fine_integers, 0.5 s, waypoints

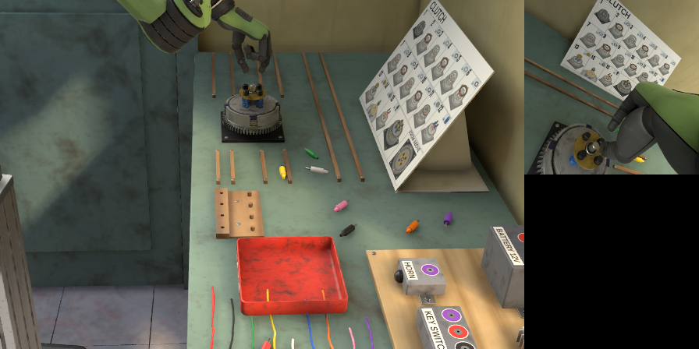R 372 -518 151, -6 -8 -100, -7 -99 8, 9, tips 15 29 124, 15 64 125, 6 44 74, -10 40 66. Base. Camera -1140 -619 814, 85 4 -53, 7 -100 3
37154,-51809,15127,30610,-1180,-819,941,1505,2943,12434,1526,6396,12499,636,4372,7445,-1017,3986,6628,0,0,0

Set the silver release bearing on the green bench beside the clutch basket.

37088,-51792,11070,31041,-1308,-247,959,1474,2885,12436,1445,6425,12497,626,4365,7465,-1018,3957,6580,16,0,2
